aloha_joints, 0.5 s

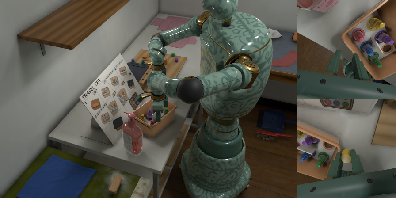R joints 65 27 -68 122 121 -140 -31, 369 -83 925, 0 0 -100, -18 -98 0, 20. L joints 115 34 -124 119 -107 74 -131, 403 151 923, -3 -1 -100, -16 -99 1, 28. Torso joints 320. Base. Camera 581 1202 1898, -10 -77 -63, -99 14 -2
[2.006, 0.597, -2.157, 2.069, -1.870, 1.290, -2.290, 0.26, 1.128, 0.469, -1.186, 2.121, 2.110, -2.439, -0.541, 0.18, 0.320, 0.000, 0.000, 0.000]

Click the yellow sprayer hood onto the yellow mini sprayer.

[2.006, 0.594, -2.156, 2.070, -1.870, 1.291, -2.286, 0.26, 1.127, 0.472, -1.185, 2.125, 2.109, -2.438, -0.542, 0.00, 0.320, 0.023, 0.042, -0.002]
